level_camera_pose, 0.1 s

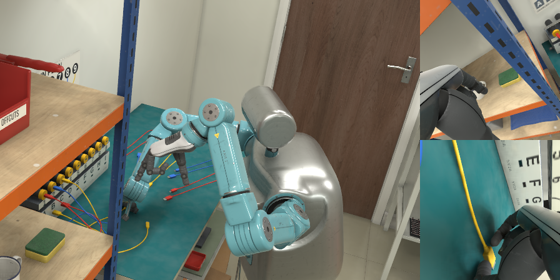R -126 1158 1654, 32 83 46, -82 0 57, 15, tips 17 26 106, 17 68 107, 7 43 74. L -13 727 1176, 0 100 0, 100 0 9, 72, tips 15 12 123, 16 -105 124, 6 -44 74. Base. Camera 1938, 7 46 89, 99 -14 0
R468789664532583546418500557015t500500500i500500500m500500500 L497682544500600500600500509072t500500500i500500500m500500500 B500500500

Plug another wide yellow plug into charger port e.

R469790664532583546418500557009t500505500i500495500
